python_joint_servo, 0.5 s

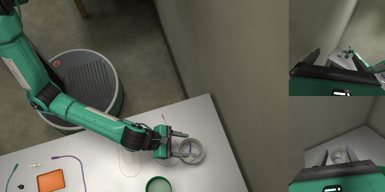R joints -4 19 43 87 -137 48 -33, 496 -697 164, 78 -25 -57, -31 -95 0, 60. L joints 24 21 -8 120 -93 69 -21, 545 89 535, 28 -95 -10, -93 -29 21, 110. Torso joints 851. Camera 399 -894 1246, 1 37 -93, 96 -27 -10
right.servo_j([-0.068, 0.335, 0.750, 1.521, -2.385, 0.836, -0.569])
right.gripper.move(0.060)
left.servo_j([0.420, 0.358, -0.132, 2.092, -1.620, 1.199, -0.363])
left.gripper.move(0.110)
torso.move(0.851)

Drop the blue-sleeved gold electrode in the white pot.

right.servo_j([-0.152, 0.312, 0.804, 1.688, -2.384, 0.923, -0.508])
right.gripper.move(0.075)
left.servo_j([0.420, 0.358, -0.133, 2.090, -1.621, 1.199, -0.365])
